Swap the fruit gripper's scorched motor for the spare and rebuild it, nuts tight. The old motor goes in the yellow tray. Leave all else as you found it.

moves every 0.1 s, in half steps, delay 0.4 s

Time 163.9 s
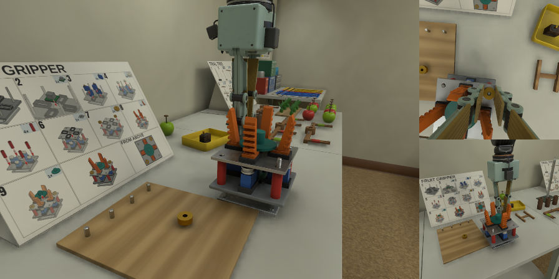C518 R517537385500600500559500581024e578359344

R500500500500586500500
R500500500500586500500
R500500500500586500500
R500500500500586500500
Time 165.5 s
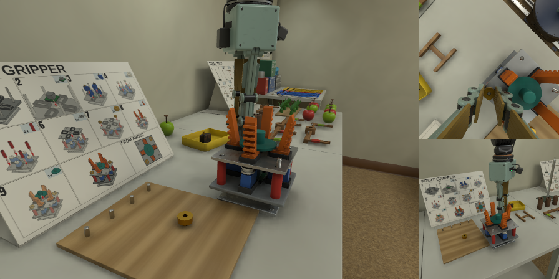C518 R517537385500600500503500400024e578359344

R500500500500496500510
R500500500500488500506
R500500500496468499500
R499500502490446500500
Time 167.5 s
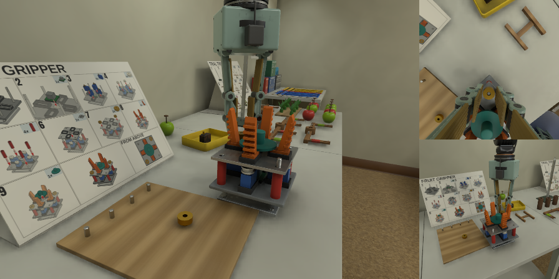C518 R517537385502600493592500538030e577362347

R500500500498416506500
R500500500498416506500
R500500500498414506500
R500500500498414506500
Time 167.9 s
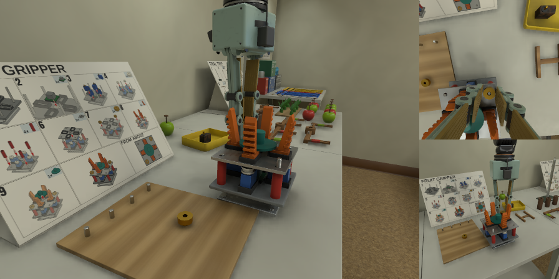C518 R517537385502600493553505585030e577362347

R500500500498414506500
R500500500498414506500
R500500500498414506500
R500500500499414507500
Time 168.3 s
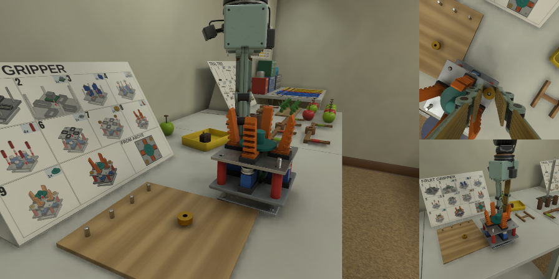C518 R517537385502600493493507600030e577362348

R500500500499414507500
R500500500499416504500
R500500500499416504500
R500500500498414506500
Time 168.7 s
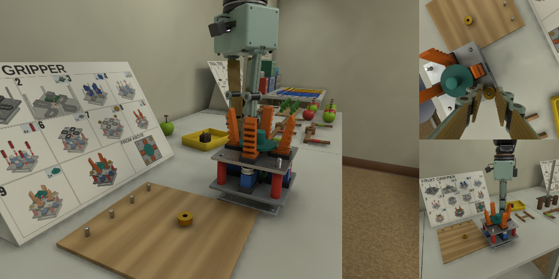C518 R517537385502600493436507577030e577362347

R500500500498414506500
R500500500498414506500
R500500500498414506500
R501500498503410505500
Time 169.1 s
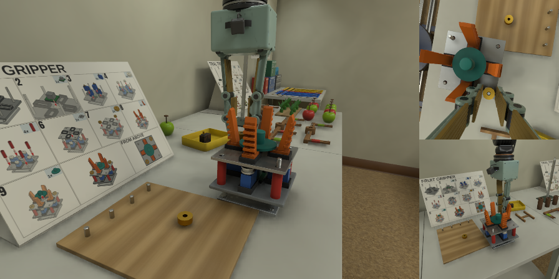C518 R517537385502600494403504525030e577362347

R501500498509404507500
R500500497512424507500
R501498498507462503500
hold
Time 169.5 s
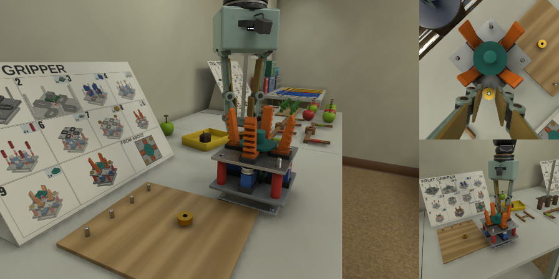C518 R517537385502600495407500463030e577361347

hold
R500500500500502500470
R500500500500506500500
R500500500500514500500
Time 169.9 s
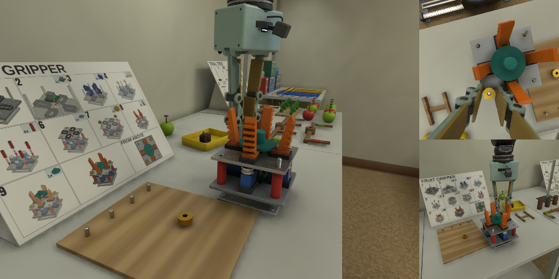C518 R517537384500600500426500433030e578359344

R500500500500540500500
R500500500500566500500
R500500500500580500500
R500500500500584500500
